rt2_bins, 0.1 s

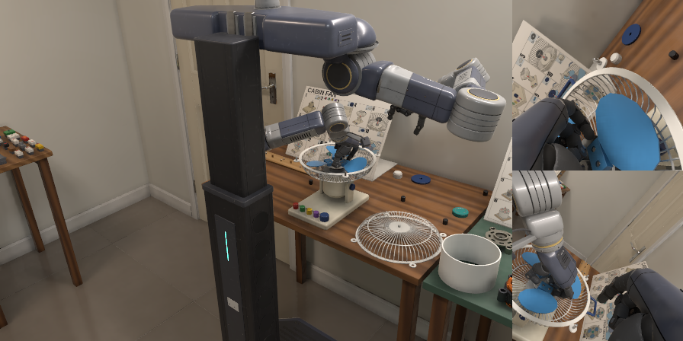R 362 -220 314, 1 29 -96, 3 95 29, 51, tips 15 2 124, 15 92 126, 6 43 74, -10 40 66, -22 39 60. L 305 -50 154, 0 28 -96, -100 -2 -1, 25, tips 16 -19 107, 16 -74 108, 7 -43 74, -10 -41 64, -22 -40 58. Base. Camera -843 -822 811, 63 64 -44, 69 -72 -6

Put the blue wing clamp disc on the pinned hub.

0 130 128 128 127 128 127 117 128 128 128 128 128 128 128 128 128 128 128 128 128 128 128 128 128 132 128 128 128 187 128 128 128 128 128 128 128 128 128 128 128 128 128 128 128 128 128 128
